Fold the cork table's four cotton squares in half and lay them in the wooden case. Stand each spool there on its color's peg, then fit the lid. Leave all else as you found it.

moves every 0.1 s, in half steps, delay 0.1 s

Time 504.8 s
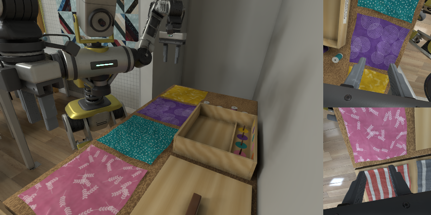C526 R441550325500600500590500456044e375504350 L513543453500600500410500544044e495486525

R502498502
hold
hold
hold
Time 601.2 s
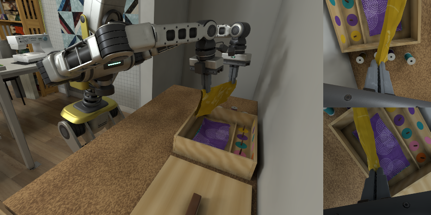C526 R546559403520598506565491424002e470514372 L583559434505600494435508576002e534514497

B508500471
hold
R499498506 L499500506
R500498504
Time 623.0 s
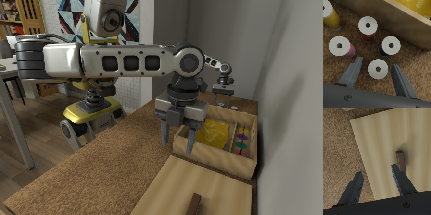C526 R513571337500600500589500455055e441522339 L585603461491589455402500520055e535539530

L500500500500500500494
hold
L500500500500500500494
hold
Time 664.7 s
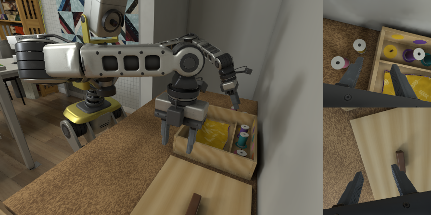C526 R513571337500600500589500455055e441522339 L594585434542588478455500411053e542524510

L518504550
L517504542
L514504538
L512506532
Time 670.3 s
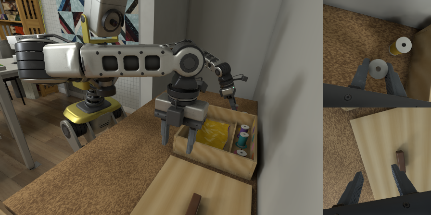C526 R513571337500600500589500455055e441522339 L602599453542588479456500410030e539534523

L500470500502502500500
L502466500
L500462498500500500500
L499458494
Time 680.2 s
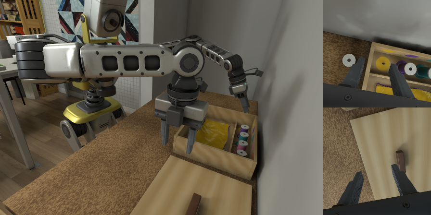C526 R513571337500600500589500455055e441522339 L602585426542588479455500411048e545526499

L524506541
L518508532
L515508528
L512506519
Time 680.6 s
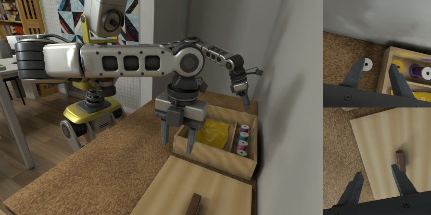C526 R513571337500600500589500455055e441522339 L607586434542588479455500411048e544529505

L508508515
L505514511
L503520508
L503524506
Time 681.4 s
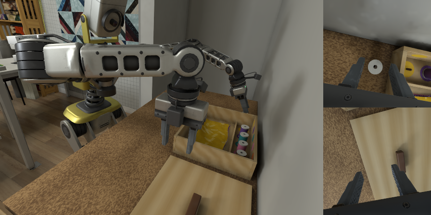C526 R513571337500600500589500455055e441522339 L609592438542588479455500411048e544532508

hold
L500502500
L500508500
L500512500
L502512500e500498496
L502510500
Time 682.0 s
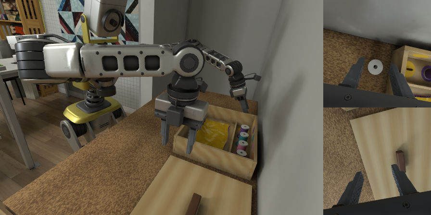C526 R513571337500600500589500455055e441522339 L609594438542588479455500411048e544532508

L500510500
L498512500
L500512500
L500512500
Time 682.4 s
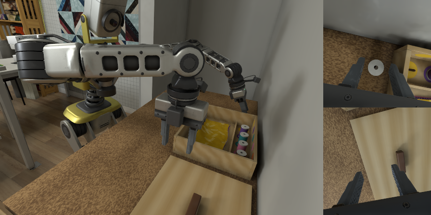C526 R513571337500600500589500455055e441522339 L609596438542588479455500411048e545532507

L500512500
L500510500
L500510500
L500512500
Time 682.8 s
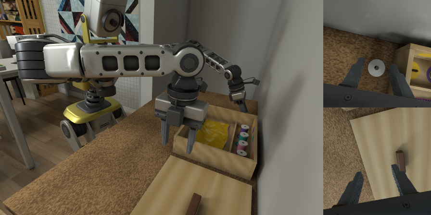C526 R513571337500600500589500455055e441522339 L609599438542588479455500411048e545533507

L500512500
L502512500
L502510500
L500510500
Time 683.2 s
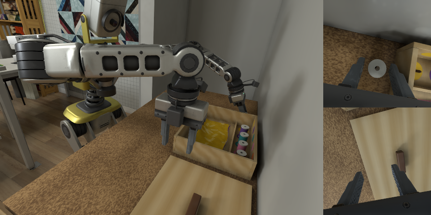C526 R513571337500600500589500455055e441522339 L609601438542588479455500411048e545534506

L500512500
hold
L500504500
hold
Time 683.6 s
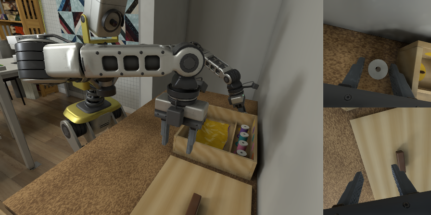C526 R513571337500600500589500455055e441522339 L609603438542588479455500411048e545535506

hold
L500500500500500502494
hold
L500500500500500500494
hold
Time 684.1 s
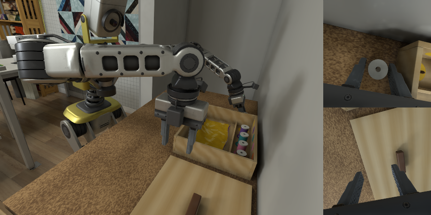C526 R513571337500600500589500455055e441522339 L609604438542588479455500411042e545535506

L500498500500500500494
hold
L502500500500500500494
hold
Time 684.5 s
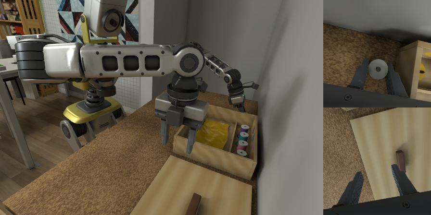C526 R513571337500600500589500455055e441522339 L609603438542588479455500411032e545535506

L500500500
hold
L500500500500500500494
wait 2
L500492500
L500484502
L500476502
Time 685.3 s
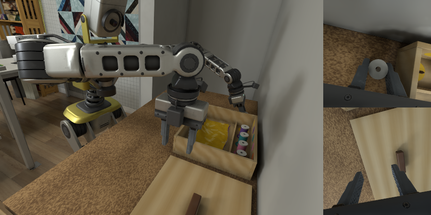C526 R513571337500600500589500455055e441522339 L609602438542588479455500411030e545535506

L500474502
L500468500
L500464500e498482500
L500458498e496476500
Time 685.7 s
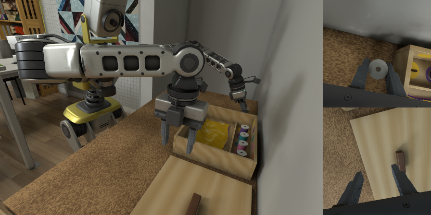C526 R513571337500600500589500455055e441522339 L609596438542588479455500411030e545534507

L500452496502500498500
L497446492
L491446487
L488458479
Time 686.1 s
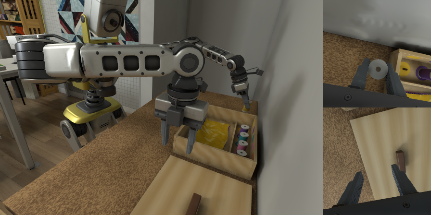C526 R513571337500600500589500455055e441522339 L609585437542588479455501411030e544529507

L487478472
L482494460
L476500449
L474504443
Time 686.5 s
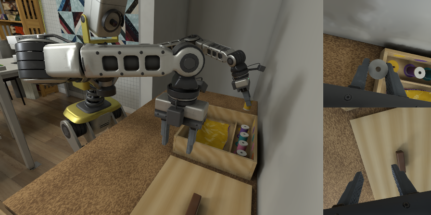C526 R513571337500600500589500455055e441522339 L605581430542588480455501411030e544526503

L476506443e503492458
L483508456e502494464
L491510471e501498476
L498518484
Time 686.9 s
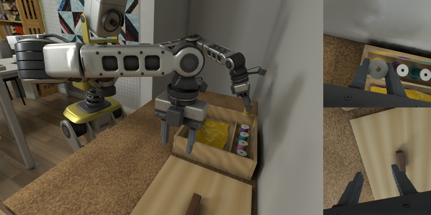C526 R513571337500600500589500455055e441522339 L601582419542588480455501411030e545525495

L499526490
L501532494
L502532496
L502530496
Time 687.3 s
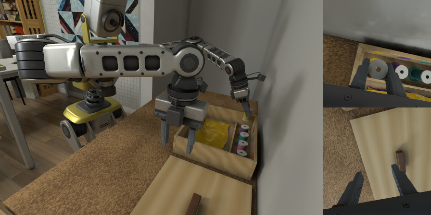C526 R513571337500600500589500455055e441522339 L601588417542588480455501411030e545527492

L500524498
L500514500
hold
hold
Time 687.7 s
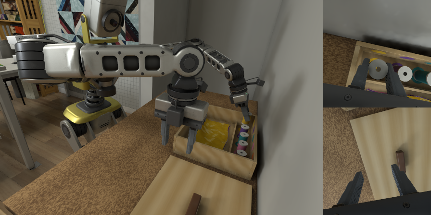C526 R513571337500600500589500455055e441522339 L601593417542588480455501411030e546529491

hold
L500502500
L498504500498500500500
L498508500
L500510500
L500510500
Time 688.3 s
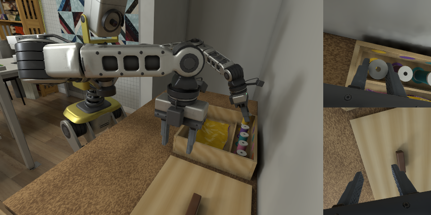C526 R513571337500600500589500455055e441522339 L601593417542588479455500411030e546530492

L500510500
L498512500
L500512500
L500510500
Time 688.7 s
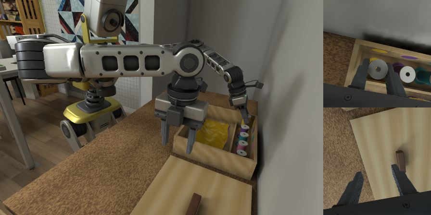C526 R513571337500600500589500455055e441522339 L601596417542588479455500411030e546531491

L500510500
L500510500
L500510500
L500510500
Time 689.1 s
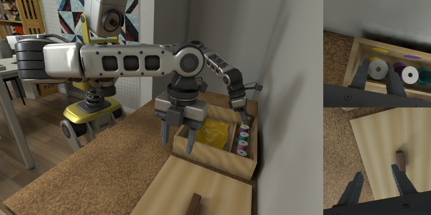C526 R513571337500600500589500455055e441522339 L601598417542588479455500411030e546532491

L500512500
L500512500
L500508500
L500504500
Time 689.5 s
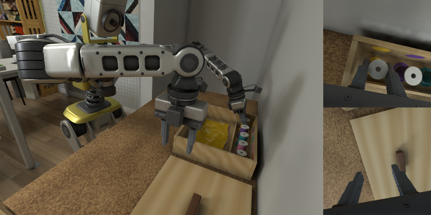C526 R513571337500600500589500455055e441522339 L601601417542588479455500411030e547533491

hold
hold
hold
L500500500500500502510
L500500500500500502509
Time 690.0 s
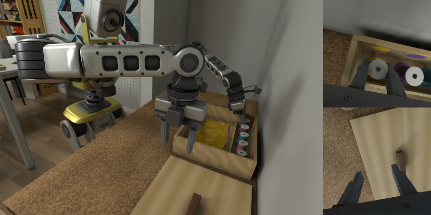C526 R513571337500600500589500455055e441522339 L601601417542588479455500411030e547533491

hold
hold
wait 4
L500488500e498488500
L498474500
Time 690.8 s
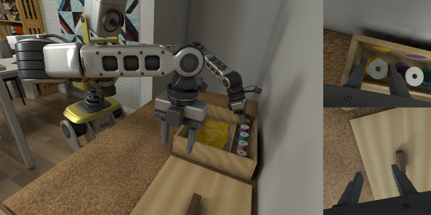C526 R513571337500600500589500455055e441522339 L601601417542588479455500411039e547534491

L496464500
L496460502
L489454505500502498500
L481450506500504498500
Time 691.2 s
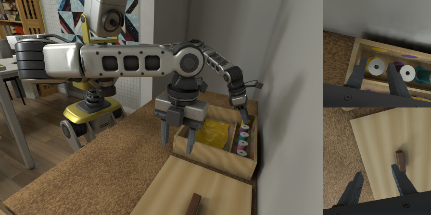C526 R513571337500600500589500455055e441522339 L600594417542588479455500411039e546530492

L467452508500508500500
L452458511500514500500e490472537
L442470512500522500500e489478545
L438482511502530502500
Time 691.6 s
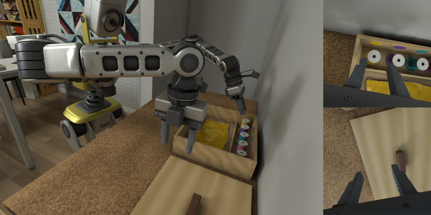C526 R513571337500600500589500455055e441522339 L593584419541588476449500414039e544525498

L436490511502534502500
L434492513500534500500
L430492514500534500500
L426492514500534500500
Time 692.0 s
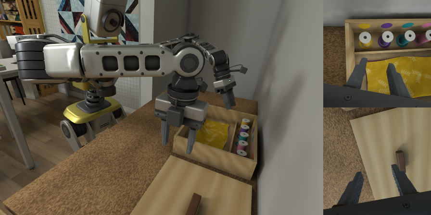C526 R513571337500600500589500455055e441522339 L579581421534588467431500428039e542524509

L424494513500532502500
L424496513500532502500
L428498512500530500500e489502529
L434500511502526500500e489498525
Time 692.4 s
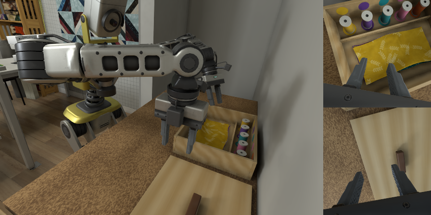C526 R513571337500600500589500455055e441522339 L563579424525588460415500447039e540526518

L440500511502522502500
L447500510500518502500
L457498509500516500500
L465500506500512500500
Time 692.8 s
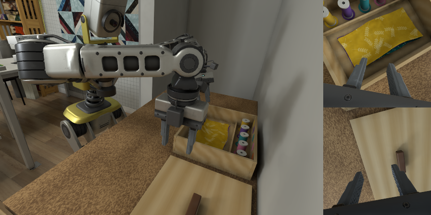C526 R513571337500600500589500455055e441522339 L550579427518588456407500463039e538527523

L481502504500506500500
L494502501
hold
hold
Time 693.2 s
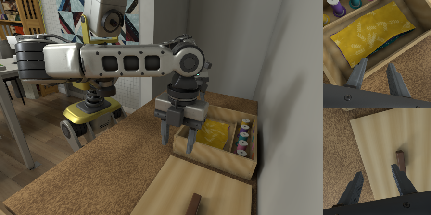C526 R513571337500600500589500455055e441522339 L545579428516588455405501468039e537528524

L501500494502496502500
L503500490504492502503
L504500484504488502500
L504502482506484505507
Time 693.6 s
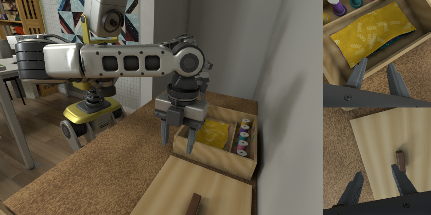C526 R513571337500600500589500455055e441522339 L545579426516589457407500464039e538527522

L504502480507480505500
L506502479507478505511
L507504475507476505500
L509508473507474507504e508476445
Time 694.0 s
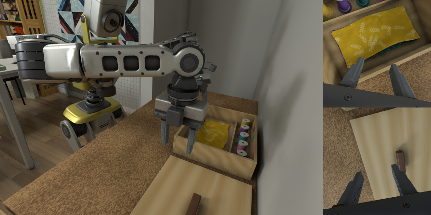C526 R513571337500600500589500455055e441522339 L546580422519592465413499450050e540523514

L509508471509472507500
L509508471509470505504
L510512469509470507500
L512514469509470507500
